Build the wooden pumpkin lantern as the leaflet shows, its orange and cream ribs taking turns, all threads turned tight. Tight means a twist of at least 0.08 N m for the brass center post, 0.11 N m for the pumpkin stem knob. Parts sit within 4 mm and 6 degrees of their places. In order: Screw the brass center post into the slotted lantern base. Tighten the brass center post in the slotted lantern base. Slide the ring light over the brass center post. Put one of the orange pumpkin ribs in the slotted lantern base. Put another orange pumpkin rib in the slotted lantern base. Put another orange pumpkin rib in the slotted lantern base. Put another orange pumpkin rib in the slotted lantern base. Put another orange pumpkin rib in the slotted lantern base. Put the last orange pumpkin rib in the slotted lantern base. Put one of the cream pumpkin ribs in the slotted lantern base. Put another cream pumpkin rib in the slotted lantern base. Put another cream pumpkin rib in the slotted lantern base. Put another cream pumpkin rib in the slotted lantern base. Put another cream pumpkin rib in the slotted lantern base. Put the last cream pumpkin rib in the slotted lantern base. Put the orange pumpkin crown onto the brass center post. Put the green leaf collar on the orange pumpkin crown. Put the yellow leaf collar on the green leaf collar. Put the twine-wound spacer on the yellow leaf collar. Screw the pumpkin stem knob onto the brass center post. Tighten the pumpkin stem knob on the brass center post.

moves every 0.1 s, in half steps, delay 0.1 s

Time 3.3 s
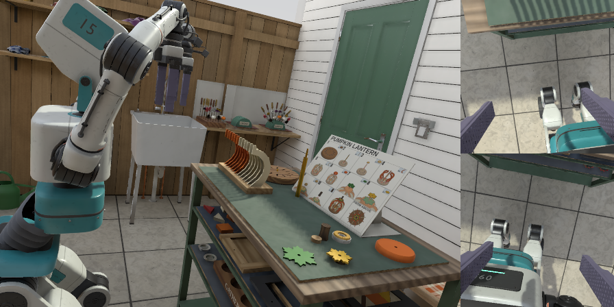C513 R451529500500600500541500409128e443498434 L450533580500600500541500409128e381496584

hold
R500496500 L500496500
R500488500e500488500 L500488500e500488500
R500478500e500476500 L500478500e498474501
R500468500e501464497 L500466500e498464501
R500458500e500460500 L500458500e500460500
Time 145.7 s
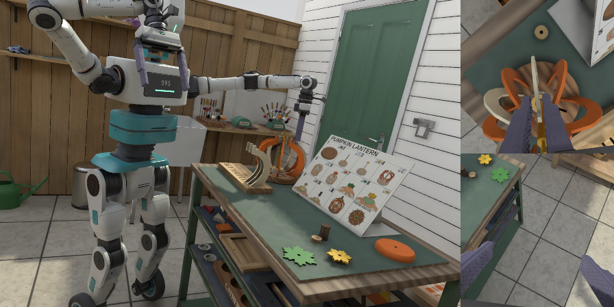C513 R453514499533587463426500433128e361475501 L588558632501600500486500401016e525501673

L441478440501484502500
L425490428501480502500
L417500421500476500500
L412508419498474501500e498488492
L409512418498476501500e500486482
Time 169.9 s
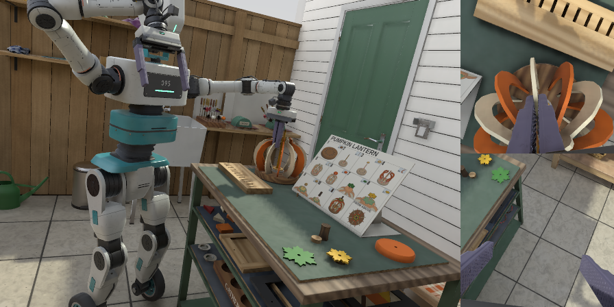C513 R452514499533587463426500433128e361475501 L562570622500600500421500562005e523509686

hold
hold
hold
hold
hold
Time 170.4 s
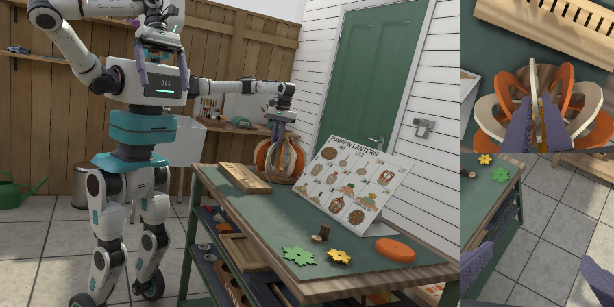C513 R452514499533587463426500433128e361475501 L562571622500600500421500562016e523509686

hold
L500474500
L500448500e499478494
L500436500e498472492
L498436501500498500540
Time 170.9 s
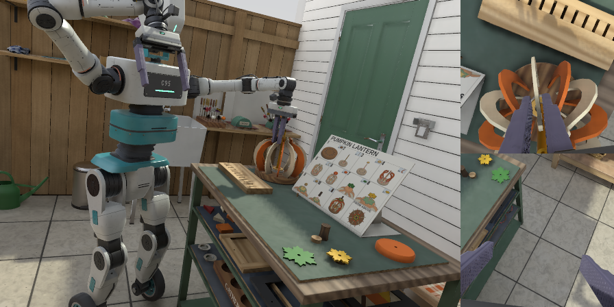C513 R453514499533587463426500433128e361475501 L562563622500600499421501562016e522507685

L500448500500484500540
L499462498500470500540
L500474500500462500540
L500484500502464499540
L500494500503478501540
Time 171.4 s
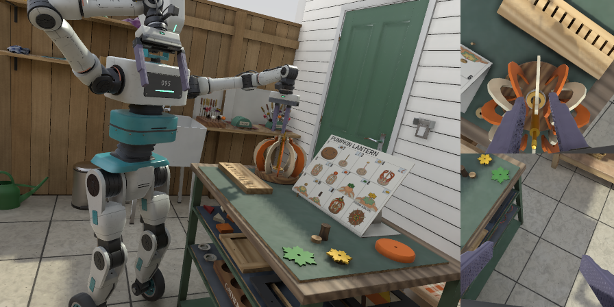C513 R453514499533587463426500433128e361475501 L562552622501600500409501542046e522502684

L500498500500492500540
L500502500500498500540
L500500500500500500533
hold
hold
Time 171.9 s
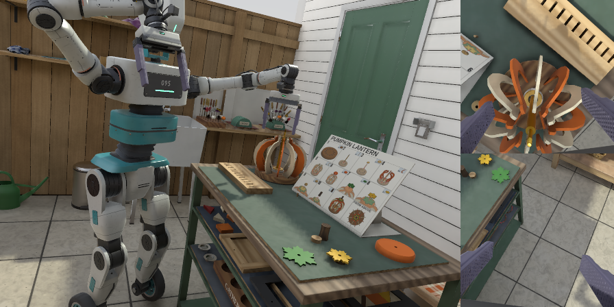C513 R453514499533587463426500433128e361475501 L562551622501600500407500536128e522502683

B500500499
B500500494
B500500485
B500500473
R497500499 L499500498 B500500463
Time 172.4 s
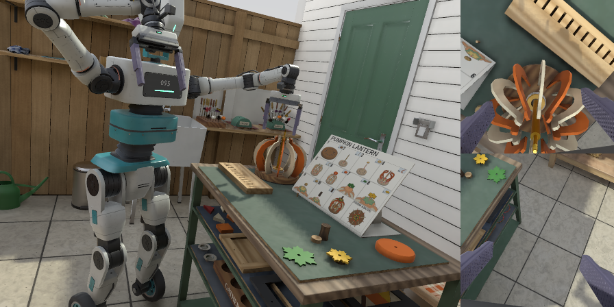C513 R449514497532587461423500436128e359475502 L562552617500600500408500539128e524502681

B500500453
L501500497 B500500444
B500500437
L499500498 B500500431
R497500499 B500500427
